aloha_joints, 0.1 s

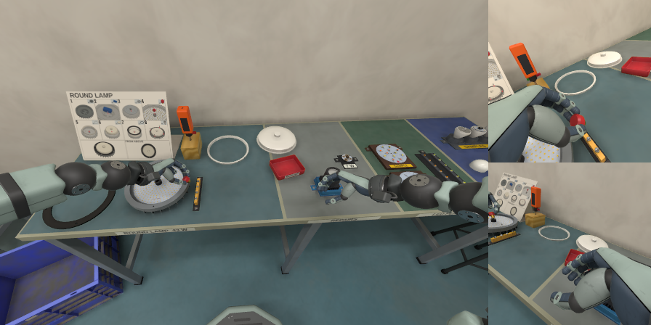R joints 162 34 -32 128 -37 -13 -30, 413 -253 1007, -5 61 -79, 99 14 5, 30, tips 12 18 105, 18 61 106, 3 60 105, -10 61 102. L joints 126 57 40 113 14 -1 -32, 524 163 974, -4 -57 -82, -99 14 -6, 15, tips 13 -24 104, 20 -52 105, 4 -53 104, -8 -37 47. Torso joints 721. Base. Camera 133 -5 1454, 68 -5 -73, -7 -100 0
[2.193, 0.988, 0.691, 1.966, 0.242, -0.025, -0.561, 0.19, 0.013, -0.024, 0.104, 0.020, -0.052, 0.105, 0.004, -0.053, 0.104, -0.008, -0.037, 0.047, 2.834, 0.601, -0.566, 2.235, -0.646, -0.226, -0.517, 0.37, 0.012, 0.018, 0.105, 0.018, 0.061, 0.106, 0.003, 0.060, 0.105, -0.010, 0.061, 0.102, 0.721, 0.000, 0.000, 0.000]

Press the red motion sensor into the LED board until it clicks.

[2.245, 0.934, 0.650, 1.890, 0.337, -0.050, -0.649, 0.01, 0.014, -0.034, 0.101, 0.019, -0.046, 0.103, 0.004, -0.048, 0.103, -0.008, -0.037, 0.047, 2.819, 0.464, -0.639, 2.240, -0.698, -0.202, -0.571, 0.37, 0.012, 0.018, 0.105, 0.018, 0.061, 0.106, 0.003, 0.060, 0.105, -0.010, 0.060, 0.102, 0.722, 0.000, 0.000, 0.000]
